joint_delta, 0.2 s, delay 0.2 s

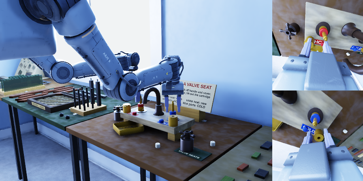R joints 33 -5 -2 66 -26 -98 -10, 609 -153 137, 4 1 -100, 63 -77 2, 42. L joints 35 -9 -16 62 23 -97 -5, 613 103 142, 3 -1 -100, 0 -100 1, 42. Torso joints 601. Base. Camera -304 -852 496, 68 70 -23, 71 -70 -4

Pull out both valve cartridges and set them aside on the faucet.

R563491463392604530607500 L584466532341477554516500 B500500500
